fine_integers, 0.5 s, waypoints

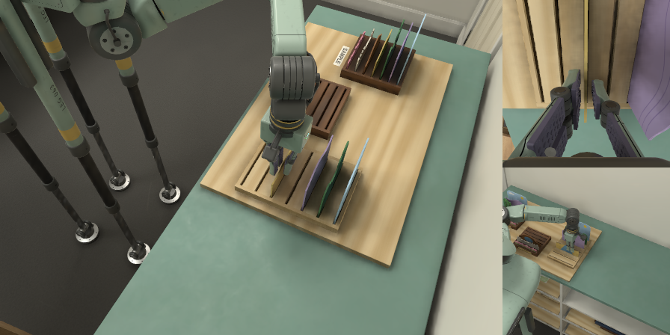R 664 -135 91, 0 0 -100, 99 -12 0, 13. Base. Camera 763 -622 794, -19 54 -82, 95 33 0
66413,-13496,9126,-23541,-20786,-55,1297,0,0,0

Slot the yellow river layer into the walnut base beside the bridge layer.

66372,-13440,8516,-23570,-20800,-50,1300,3,-3,0
